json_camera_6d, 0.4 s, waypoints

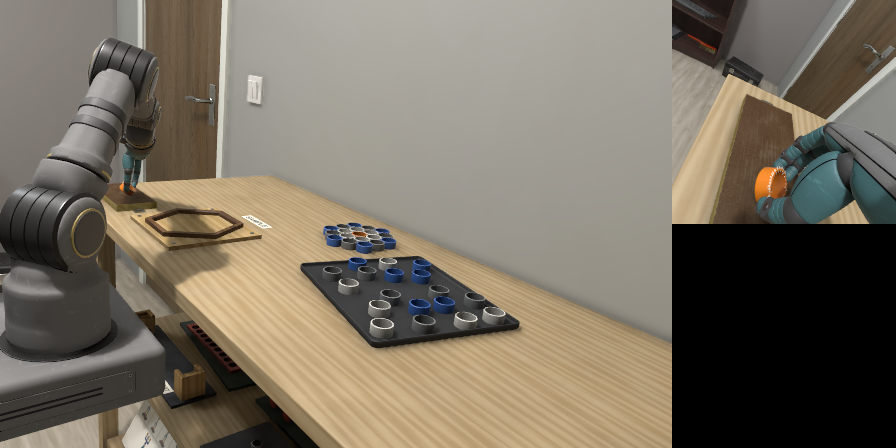R -483 -90 1291, -27 93 24, -19 -29 94, 27, tips 13 19 104, 18 59 105, 3 60 105. Base. Camera 374, 10 -95 -28
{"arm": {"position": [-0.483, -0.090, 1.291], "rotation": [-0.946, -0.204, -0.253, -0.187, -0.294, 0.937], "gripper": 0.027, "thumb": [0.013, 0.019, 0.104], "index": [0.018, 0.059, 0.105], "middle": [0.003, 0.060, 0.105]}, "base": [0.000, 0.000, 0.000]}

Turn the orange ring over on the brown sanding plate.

{"arm": {"position": [-0.480, -0.091, 1.290], "rotation": [-0.804, -0.502, -0.318, -0.186, -0.296, 0.937], "gripper": 0.013, "thumb": [0.014, 0.030, 0.102], "index": [0.018, 0.051, 0.103], "middle": [0.004, 0.055, 0.104]}, "base": [0.000, 0.000, 0.000]}
